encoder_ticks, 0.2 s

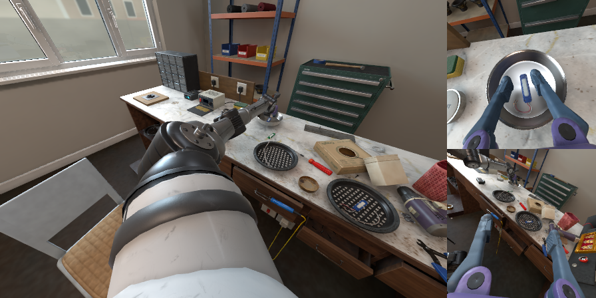R joints 18 18 -8 135 -107 77 -24, 398 -69 241, 32 91 -25, 95 -32 6, 100. L joints 52 53 -25 33 34 -39 -158, 598 819 66, 54 56 -63, 71 -70 0, 34. Torso joints 176. Camera 65 82 495, 22 73 -64, 96 -29 0
2249,2251,1954,3589,827,2923,1779,100,2639,2652,1765,2424,2439,1606,246,34,176

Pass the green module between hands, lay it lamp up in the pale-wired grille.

2250,2251,1954,3589,826,2924,1781,100,2529,2739,1762,2628,2488,1527,333,34,175
